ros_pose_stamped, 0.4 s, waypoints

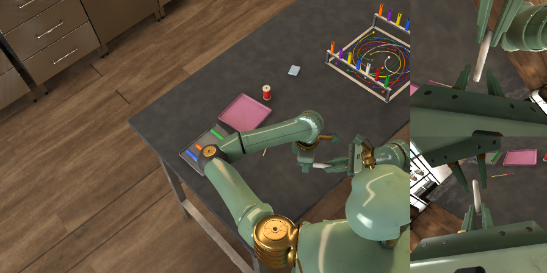R 438 129 104, -1 86 -50, 100 1 0, 14. L 437 202 108, 0 0 -100, -100 0 0, 36. Camera -343 149 1399, 53 26 -81, 23 -96 -16
right_pose: {position: {x: 0.4378, y: 0.1292, z: 0.1041}, orientation: {x: -0.611, y: -0.615, z: -0.350, w: 0.355}}
right_gripper: {position: 0.0140}
left_pose: {position: {x: 0.4367, y: 0.2015, z: 0.1084}, orientation: {x: -0.707, y: 0.707, z: -0.002, w: 0.001}}
left_gripper: {position: 0.0358}

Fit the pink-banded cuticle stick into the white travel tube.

right_pose: {position: {x: 0.4377, y: 0.1291, z: 0.1039}, orientation: {x: -0.611, y: -0.615, z: -0.350, w: 0.355}}
right_gripper: {position: 0.0000}
left_pose: {position: {x: 0.4560, y: 0.2470, z: 0.1081}, orientation: {x: -0.763, y: 0.646, z: -0.001, w: 0.000}}
